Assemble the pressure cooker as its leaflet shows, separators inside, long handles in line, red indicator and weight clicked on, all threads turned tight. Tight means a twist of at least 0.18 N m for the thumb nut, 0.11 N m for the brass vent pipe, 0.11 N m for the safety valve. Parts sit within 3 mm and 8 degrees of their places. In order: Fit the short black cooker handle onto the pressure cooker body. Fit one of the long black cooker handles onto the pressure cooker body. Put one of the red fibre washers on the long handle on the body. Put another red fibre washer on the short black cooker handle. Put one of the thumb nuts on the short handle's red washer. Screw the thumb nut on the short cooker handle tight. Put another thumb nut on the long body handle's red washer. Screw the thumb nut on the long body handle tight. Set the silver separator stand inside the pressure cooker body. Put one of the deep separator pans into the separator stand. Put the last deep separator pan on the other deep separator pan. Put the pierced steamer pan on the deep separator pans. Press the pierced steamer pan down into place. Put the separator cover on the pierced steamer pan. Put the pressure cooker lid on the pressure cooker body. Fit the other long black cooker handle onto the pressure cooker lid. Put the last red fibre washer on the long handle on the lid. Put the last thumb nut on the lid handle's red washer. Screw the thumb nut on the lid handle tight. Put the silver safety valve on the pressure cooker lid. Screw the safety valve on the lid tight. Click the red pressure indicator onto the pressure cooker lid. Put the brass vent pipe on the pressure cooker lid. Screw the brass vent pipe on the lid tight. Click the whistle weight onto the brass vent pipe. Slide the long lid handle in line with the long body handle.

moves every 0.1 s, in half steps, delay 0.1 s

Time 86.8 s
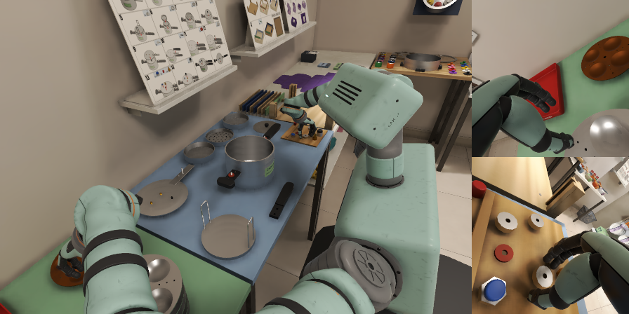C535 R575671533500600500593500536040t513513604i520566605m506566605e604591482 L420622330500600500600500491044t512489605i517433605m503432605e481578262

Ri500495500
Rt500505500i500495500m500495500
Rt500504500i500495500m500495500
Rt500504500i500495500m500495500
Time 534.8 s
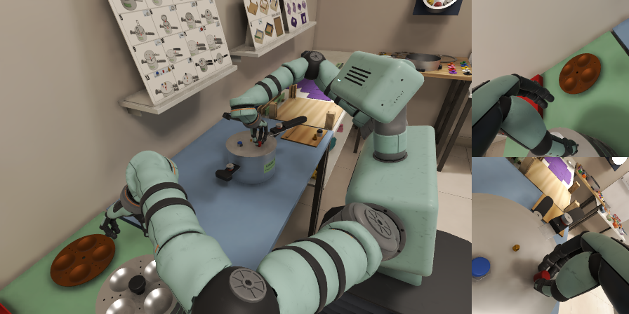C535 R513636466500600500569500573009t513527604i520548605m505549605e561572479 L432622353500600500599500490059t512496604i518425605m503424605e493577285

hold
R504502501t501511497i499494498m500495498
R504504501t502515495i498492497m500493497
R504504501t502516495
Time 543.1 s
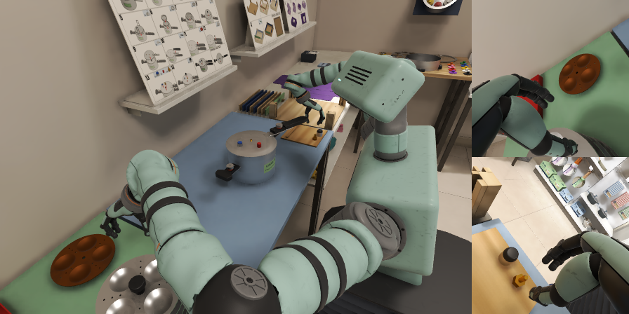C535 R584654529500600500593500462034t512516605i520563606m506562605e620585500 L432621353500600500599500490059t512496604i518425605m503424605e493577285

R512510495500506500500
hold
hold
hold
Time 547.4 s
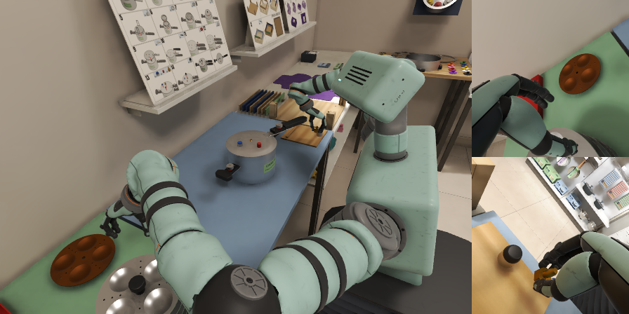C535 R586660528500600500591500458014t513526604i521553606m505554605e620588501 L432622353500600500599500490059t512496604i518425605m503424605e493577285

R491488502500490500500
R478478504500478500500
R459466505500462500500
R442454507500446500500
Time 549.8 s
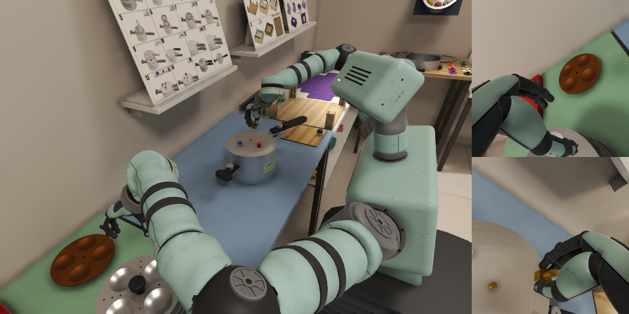C535 R508629484501600501434500576014t511526604i521552605m505554605e592571494 L432622353500600500599500490059t512496604i518425605m503424605e493577285

R494498446498460501500
R499498466498476501500
R502498486498488501500
hold
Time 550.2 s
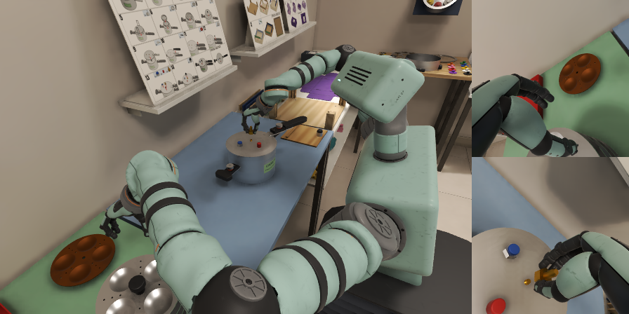C535 R507629476500600501420500560014t511526604i521552605m505554605e592572495 L432622353500600500599500490059t512496604i518425605m503424605e493577285

hold
hold
hold
R504498501t503512496i498493498m501494497
hold
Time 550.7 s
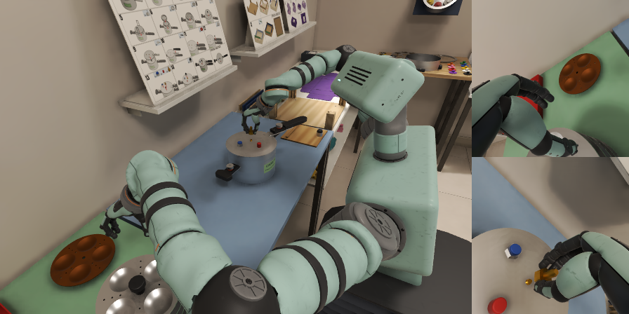C535 R507629476500600500420500560014t511526604i520552605m505554605e593572495 L432622353500600500599500490059t512496604i518425605m503424605e493577285

hold
hold
R504508501
R502520501
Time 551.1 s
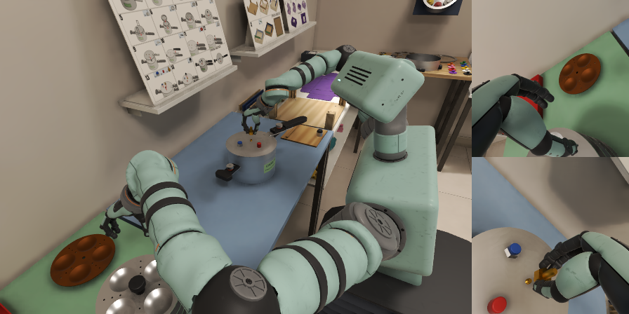C535 R507631476500600500420500560015t513525604i520552605m506554604e593572495 L432622353500600500599500490059t512496604i518425605m503424605e493577285

R500524500e489506501
R500522500e490502499
R502514501
R502506501
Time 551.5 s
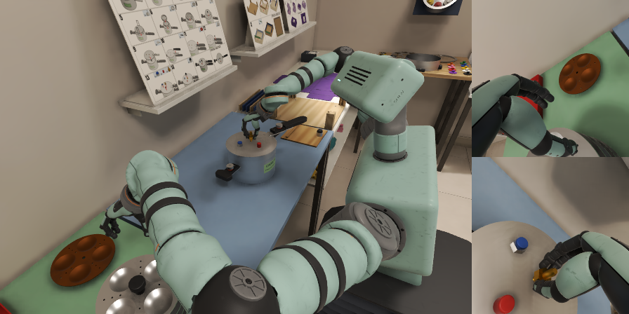C535 R507635476500600500420500560015t513525604i520552605m506553604e591573495 L432622353500600500599500490059t512496604i518425605m503424605e493577285

hold
R501498498
R503498497
hold
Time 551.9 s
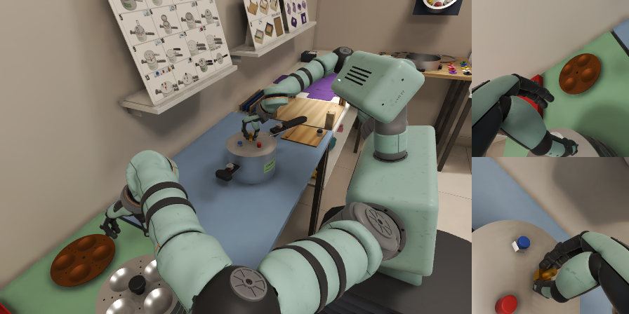C535 R507636476500600500420500560015t513525604i520553605m506554605e591573495 L432622353500600500599500490059t512496604i518425605m503424605e493577285

R504498499
R506498500
hold
R504498501
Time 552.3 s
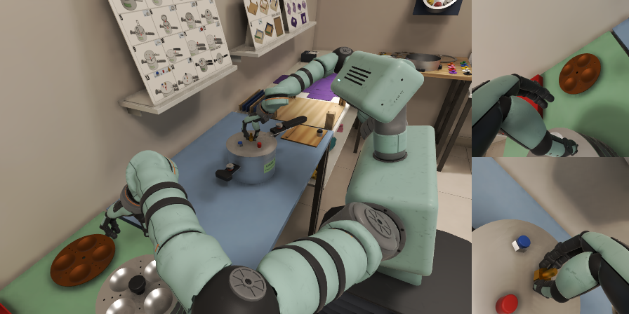C535 R507636476500600500420500560015t513526604i520553605m506554605e591573495 L432622353500600500599500490059t512496604i518425605m503424605e493577285

R501498502
Rt500513497m499495499
R502500501
hold
R502500501
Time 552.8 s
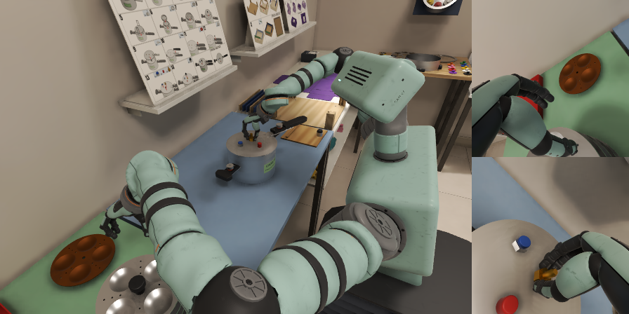C535 R507636476500600500420500560015t512525605i520552605m505553605e591574495 L432622353500600500599500490059t512496604i518425605m503424605e493577285

hold
R502500501
hold
R502500501500508500500
R502500501500544500500
R500502500500582500500
R500502500501598498500
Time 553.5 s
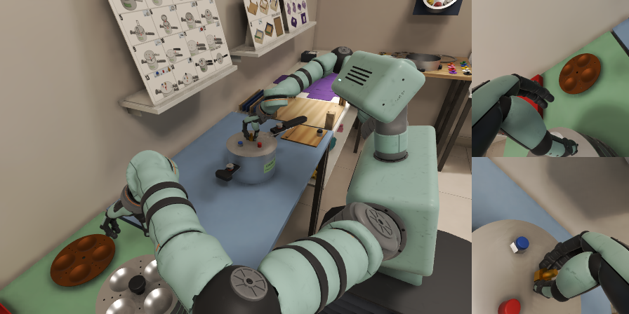C535 R507636476500600500435500576015t512525605i520552605m505553605e584571492 L432622353500600500599500490059t512496604i518425605m503424605e493577285

R500500500501602498500
R500500500500604500500
R502500501502604501500
R502500501502602499500t504513496m500494497
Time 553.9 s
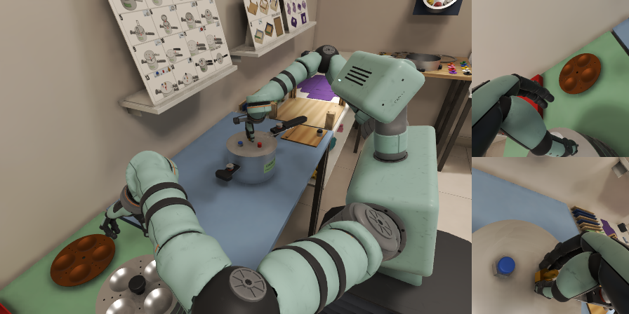C535 R506636477499600499517501599015t510525605i520552605m505554605e567569482 L432622353500600500599500490059t512496604i518425605m503424605e493577285

R502500501501602498500
R502500501500602500500
R502500501500602500500
R502500501500602500500
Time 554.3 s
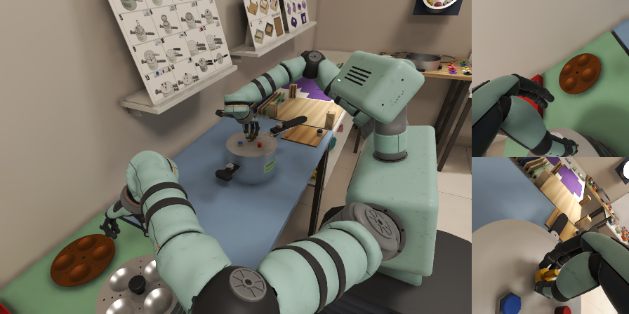C535 R506636477500600500575501566014t511526604i520552605m505554605e557573476 L432622353500600500599500490059t512496604i518425605m503424605e493577285

R502500501500602500500
R501500502500602500500
R501500502501602498500
R504500501500602500500
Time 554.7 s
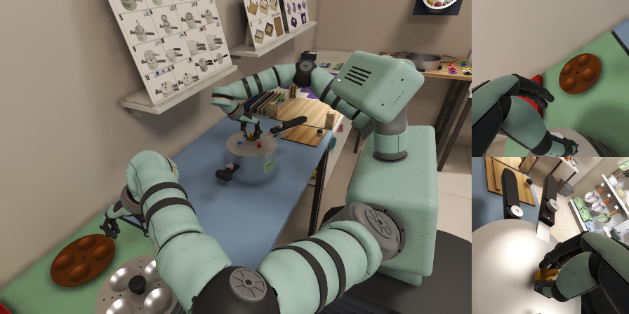C535 R506636477500600500600500494014t511526604i520552605m505554605e554580477 L432622352500600500599500490059t512496604i518425605m503424605e493577285

R506500502500602500500
R506500502498602499500
R506500502498602499500e551552557
R506500502498604499500
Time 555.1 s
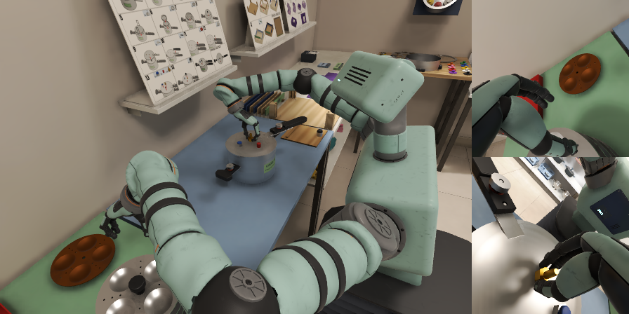C535 R506637477500600501567500426015t512526604i520553605m505554605e562590489 L432622353500600500599500490059t512496604i518425605m503424605e493577285

R506500502500604500500
R506498502500604500500
R506498502498596501500t504512496
R506496502498560501500
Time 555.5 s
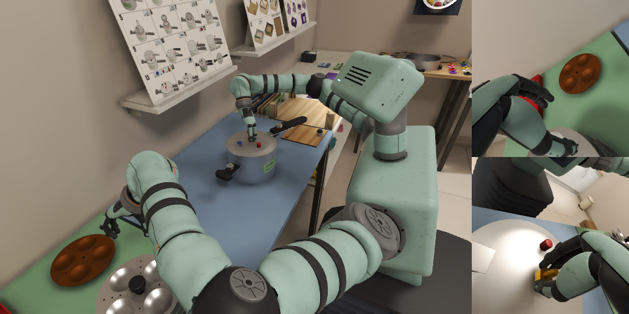C535 R507637477501600501496501400015t511526604i520553605m505554605e579598500 L432622353500600500599500490059t512496604i518425605m503424605e493577285

R504496501498522501500
hold
hold
Rt502509498i499494498m500496499
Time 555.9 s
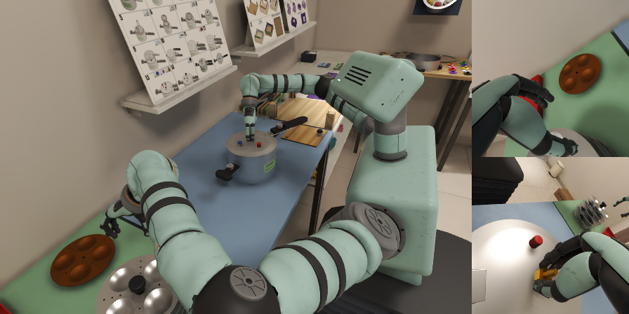C535 R507637477500600500478500402015t513526604i520553605m505554604e582599501 L432622353500600500599500490059t512496604i518425605m503424605e493577285

Rt500503499i499498499m500499499
Rt500499500i500501500m500501500
Rt500499500i500501500m500501500
Rt500498500i500502500m500502500
Rm500502500
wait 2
R502496499500494500500t500498500i500502500m500502500
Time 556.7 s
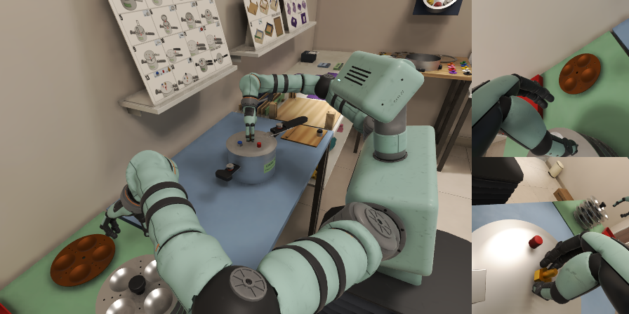C535 R507636477500600500478500402021t512523604i520556605m505557605e582599501 L432622353500600500599500490059t512496604i518425605m503424605e493577285

R502492499500458500500t500493500i500507500m500506500
R502484499500420500500m500505500
R501480498500404500500
R501480496500400500500
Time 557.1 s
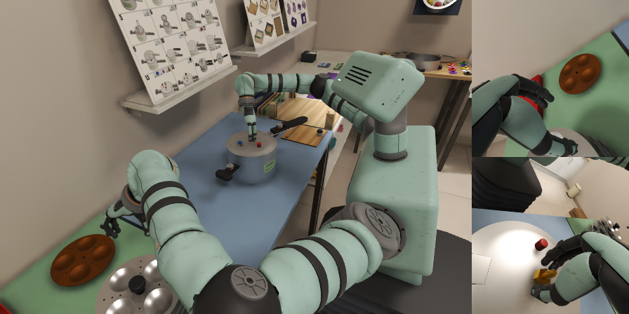C535 R507635478500600500518500402031t512518604i520561605m505562605e570594495 L432622353500600500599500490059t512496604i518425605m503424605e493577285

R501484496502400501500
R501490496502400501500
R503494497502400501500
R502496499502402501500
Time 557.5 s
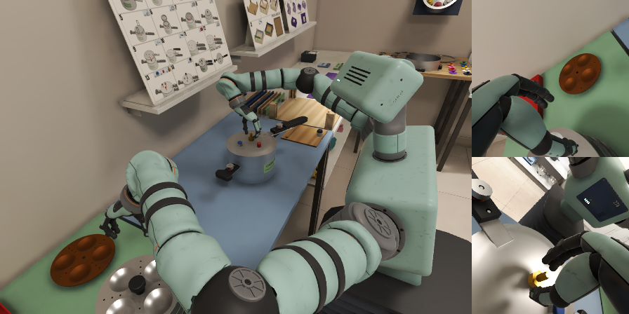C535 R507633477500600500581500442033t512516604i520563605m505562605e557582482 L432622353500600500599500490059t512496604i518425605m503424605e493577285

R504498499502402501500
R504498499502400501500
R504496501500400500500
R504496501500400500500
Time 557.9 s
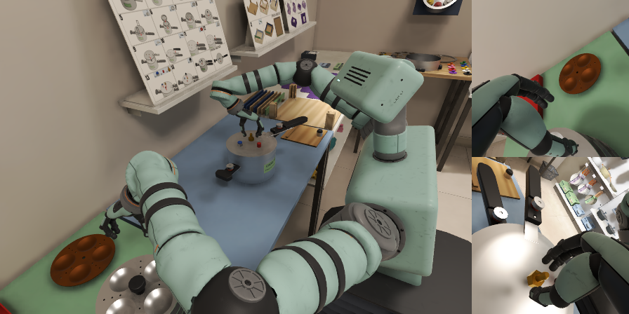C535 R507633477500600500599500514033t512516604i520563605m505562605e555573474 L432622353500600500599500490059t512496604i518425605m503424605e493577285

R504498501502400501500
R504498501502402501500
R502496501500404500500e535486522
R502496501499404502500
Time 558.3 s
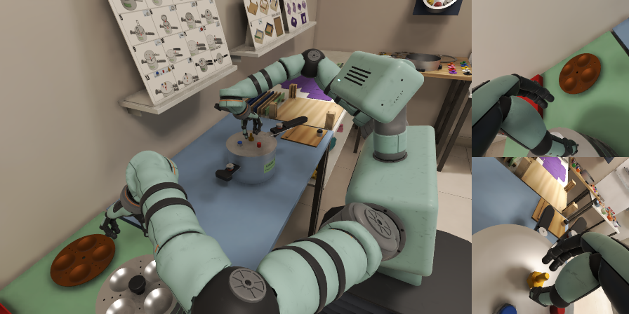C535 R507633477500600500562500579033t512516604i520563605m505562605e562567477 L432622353500600500599500490059t512496604i518425605m503424605e493577285

R502498501499402502500
R504498501500402500500
R504504501500404500500
R502512501498404501500
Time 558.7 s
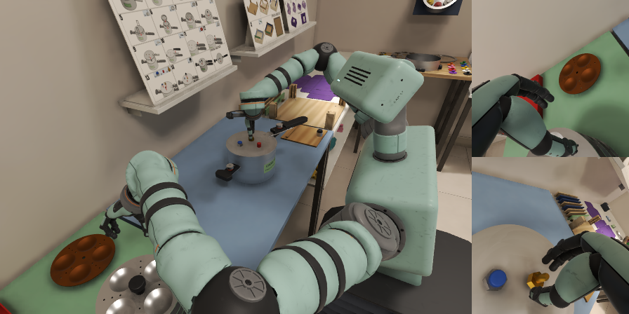C535 R506633477500600501490499600033t512516604i520563605m505562605e575566485 L432622353500600500599500490059t512496604i518425605m503424605e493577285

R502514501498402501500
R504514501498410501500t500503500i500497500m500498501
R504506501498446501500t500505500i500495500m500496501
R504500501499482502500t500505500i500495500
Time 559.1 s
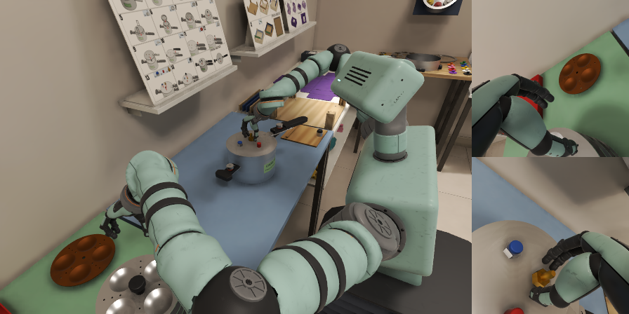C535 R506636477500600500429500571032t512517604i520561605m505562605e588572494 L432622353500600500599500490059t512496604i518425605m503424605e493577285

Rt500505500i500494500m500495500
Rt500504500i500494500m500494500
Rt500504500i500494500m500494500
Rt500504500i500494500m500494500
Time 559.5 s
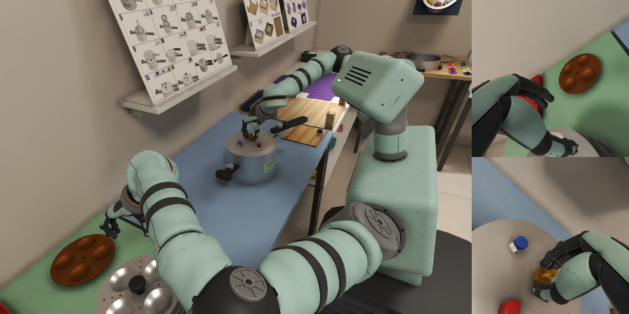C535 R506636477500600500427499568020t513523604i520554606m505556606e589572494 L432622353500600500599500490059t512496604i518425605m503424605e493577285

Rt500499500i500494500m500494500
Rt500503499i499498499m500498499
R502498501t501508498i499497499m500496498
Rt501514496i499496498m500495497
Ri499495498
